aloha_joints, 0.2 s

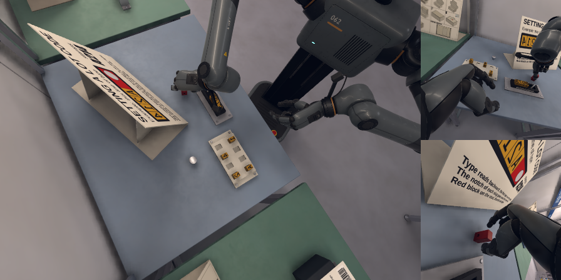R joints 113 64 -126 87 -104 86 -91, 570 -373 47, -26 -32 -91, 56 -82 13, 24, tips 17 18 123, 26 74 125, 6 44 75, -13 40 67. L joints 62 65 -50 122 -109 51 -88, 468 -44 121, -11 -73 -68, -99 1 15, 17, tips 16 -23 123, 26 -70 125, 6 -44 75, -13 -40 66. Torso joints 553. Base. Camera 879 -118 715, -29 -8 -95, -58 80 11
[1.074, 1.134, -0.877, 2.131, -1.910, 0.892, -1.529, 0.17, 0.016, -0.023, 0.123, 0.026, -0.070, 0.125, 0.006, -0.044, 0.075, -0.013, -0.040, 0.066, 1.980, 1.124, -2.196, 1.521, -1.809, 1.502, -1.594, 0.26, 0.017, 0.018, 0.123, 0.026, 0.074, 0.125, 0.006, 0.044, 0.075, -0.013, 0.040, 0.067, 0.553, 0.000, 0.000, 0.000]

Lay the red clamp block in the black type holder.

[1.075, 1.134, -0.877, 2.131, -1.911, 0.893, -1.529, 0.18, 0.016, -0.023, 0.123, 0.025, -0.070, 0.125, 0.006, -0.044, 0.074, -0.013, -0.040, 0.066, 1.997, 1.249, -2.179, 1.608, -1.821, 1.405, -1.535, 0.26, 0.017, 0.019, 0.123, 0.026, 0.074, 0.125, 0.006, 0.044, 0.074, -0.013, 0.040, 0.067, 0.553, 0.000, 0.000, 0.000]
